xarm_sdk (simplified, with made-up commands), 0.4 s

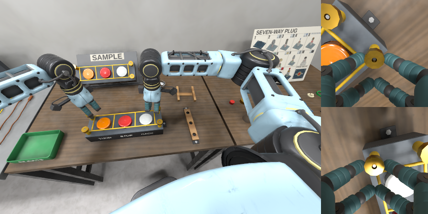R 425 -133 95, 0 0 -100, -86 51 0, 22, tips 18 -19 131, 19 19 131, -19 8 127, -19 -6 127. L 514 120 95, 0 -1 -100, 89 45 -1, 21, tips 18 19 130, 19 -19 131, -19 -7 127, -19 7 127. Base. Camera 122 -30 528, 54 -24 -80, -41 -91 0
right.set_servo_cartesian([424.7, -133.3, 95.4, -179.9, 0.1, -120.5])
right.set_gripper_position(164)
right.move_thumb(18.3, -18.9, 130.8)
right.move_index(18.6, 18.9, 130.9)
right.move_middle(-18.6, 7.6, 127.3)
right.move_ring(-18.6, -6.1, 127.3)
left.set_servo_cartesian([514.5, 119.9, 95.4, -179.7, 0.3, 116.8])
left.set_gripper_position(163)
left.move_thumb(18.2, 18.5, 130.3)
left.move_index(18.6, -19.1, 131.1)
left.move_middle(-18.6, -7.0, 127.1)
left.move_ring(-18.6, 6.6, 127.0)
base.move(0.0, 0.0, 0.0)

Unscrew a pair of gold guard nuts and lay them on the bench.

right.set_servo_cartesian([433.6, -150.4, 95.9, -180.0, 0.0, -182.1])
right.set_gripper_position(261)
right.move_thumb(18.3, -25.8, 130.9)
right.move_index(18.6, 24.3, 130.9)
right.move_middle(-18.6, 21.6, 130.2)
right.move_ring(-18.6, -22.2, 130.3)
left.set_servo_cartesian([495.4, 120.5, 95.9, -180.4, 0.5, 55.2])
left.set_gripper_position(268)
left.move_thumb(18.2, 26.0, 131.3)
left.move_index(18.6, -25.2, 131.2)
left.move_middle(-18.6, -22.1, 130.1)
left.move_ring(-18.6, 21.6, 130.0)
base.move(-0.1, -0.1, 0.0)
